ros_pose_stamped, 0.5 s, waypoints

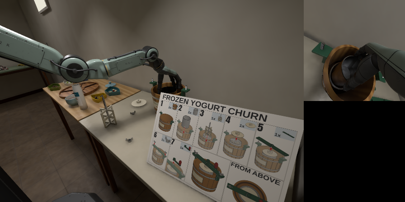R 851 104 155, -2 -1 -100, 97 23 -2, 113, tips 19 -9 149, 28 124 149, 5 124 150, -16 123 146. Base. Camera 473 -618 505, 31 83 -46, 91 -39 -10
pose: {position: {x: 0.8511, y: 0.1037, z: 0.1554}, orientation: {x: -0.621, y: -0.784, z: 0.010, w: 0.003}}
gripper: {position: 0.1134}
thumb: {thumb_x: 0.0195, thumb_y: -0.0088, thumb_z: 0.1485}
index: {index_x: 0.0277, index_y: 0.1238, index_z: 0.1491}
middle: {middle_x: 0.0052, middle_y: 0.1236, middle_z: 0.1501}
ring: {ring_x: -0.0161, ring_y: 0.1233, ring_z: 0.1457}
base: {forward: 0.0000, left: 0.0000, turn_left: 0.000}

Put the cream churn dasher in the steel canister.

pose: {position: {x: 0.8506, y: 0.1037, z: 0.1848}, orientation: {x: -0.624, y: -0.781, z: 0.010, w: 0.002}}
gripper: {position: 0.1152}
thumb: {thumb_x: 0.0195, thumb_y: -0.0139, thumb_z: 0.1471}
index: {index_x: 0.0276, index_y: 0.1258, index_z: 0.1486}
middle: {middle_x: 0.0053, middle_y: 0.1254, middle_z: 0.1500}
ring: {ring_x: -0.0161, ring_y: 0.1261, ring_z: 0.1455}
base: {forward: -0.0002, left: 0.0000, turn_left: 0.000}
